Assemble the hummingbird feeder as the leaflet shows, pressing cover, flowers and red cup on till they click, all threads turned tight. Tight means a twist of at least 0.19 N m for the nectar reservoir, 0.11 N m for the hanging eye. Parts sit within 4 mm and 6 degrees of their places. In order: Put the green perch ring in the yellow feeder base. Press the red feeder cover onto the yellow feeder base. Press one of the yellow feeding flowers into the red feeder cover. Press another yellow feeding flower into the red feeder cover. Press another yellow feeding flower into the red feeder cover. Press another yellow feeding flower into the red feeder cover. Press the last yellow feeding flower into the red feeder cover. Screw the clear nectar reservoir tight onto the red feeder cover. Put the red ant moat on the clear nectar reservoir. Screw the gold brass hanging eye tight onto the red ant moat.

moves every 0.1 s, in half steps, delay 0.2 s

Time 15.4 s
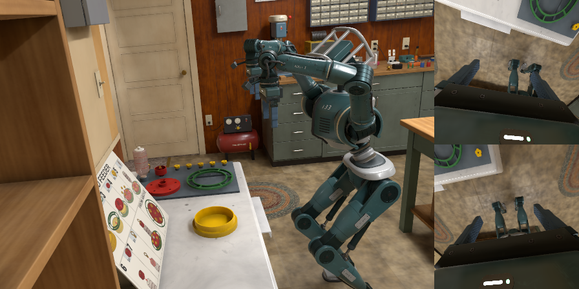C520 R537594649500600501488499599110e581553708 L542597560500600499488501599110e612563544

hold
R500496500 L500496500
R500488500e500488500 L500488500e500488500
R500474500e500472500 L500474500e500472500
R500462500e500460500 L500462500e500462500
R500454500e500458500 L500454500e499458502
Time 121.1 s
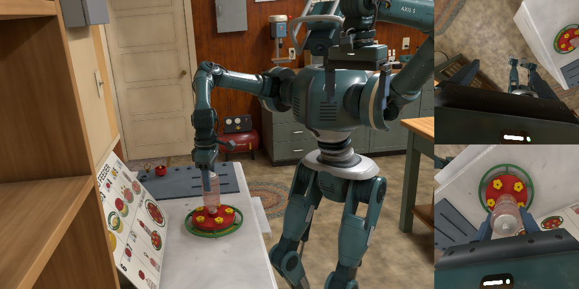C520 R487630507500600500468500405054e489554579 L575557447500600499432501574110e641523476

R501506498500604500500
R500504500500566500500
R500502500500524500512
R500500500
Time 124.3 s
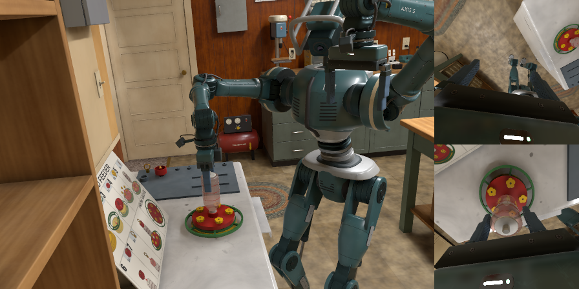C520 R487631507500600500502500600066e484566582 L575557447500600499432501574110e641523476

hold
R500500500500500500460
R500500500500500500460
R500500500500500500460
R500500500500500500460
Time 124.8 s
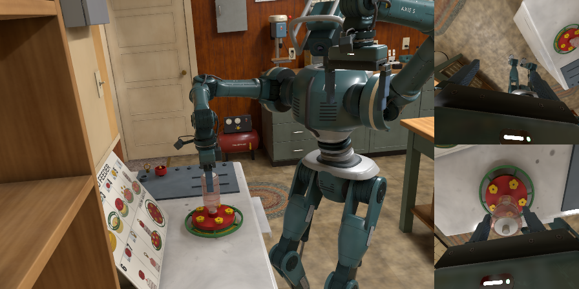C520 R487631507500600500492500600062e484566582 L575557447500600499432501574110e641523476

R500500500500500500490
R500500500500500500490
R500500500500500500490
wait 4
R500508500
R500516500
R500524500
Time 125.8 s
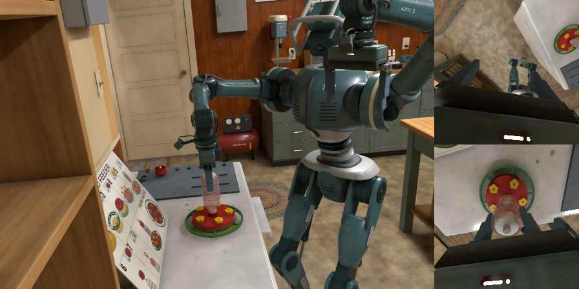C520 R487631507500600500492500600055e484566582 L575557447500600499432501574110e641523476

R500530500500506500500
R500532500500538500500
R500532500500572500500
R500532500500586500500
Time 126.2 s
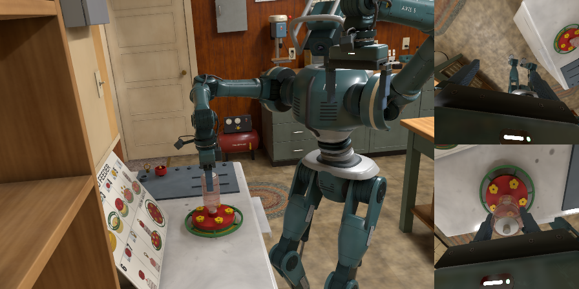C520 R487631507500600500497500600055e484566581 L575557448500600499432501574110e641523476

R502532501500588500500e500500500
R502532501500590500500e500500500
R502532501500590500500e500502500
R502532501500590500500e500502500
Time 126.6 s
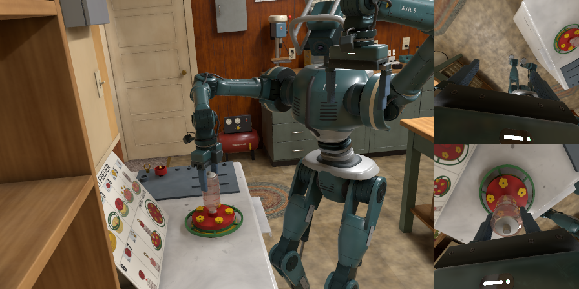C520 R487631507500600500557500582055e484565581 L575557448500600499432501574110e641523476

R502532501500590500500e500502500
R502532501500590500500e500502500
R503532500500588500500e500504500
R503532500500580500500e501502496
